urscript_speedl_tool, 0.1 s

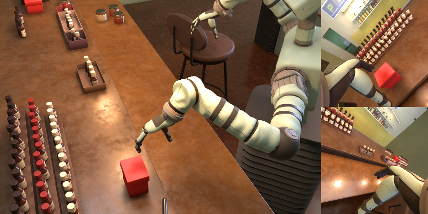R 175 628 1178, 0 100 0, -92 0 40, 81, tips 13 -10 103, 18 89 104, 3 90 105. L -20 717 668, 0 100 -1, 94 1 35, 81, tips 12 10 103, 18 -89 104, 3 -90 105. Camera 986, 0 65 76, 100 0 0

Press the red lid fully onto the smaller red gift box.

halt
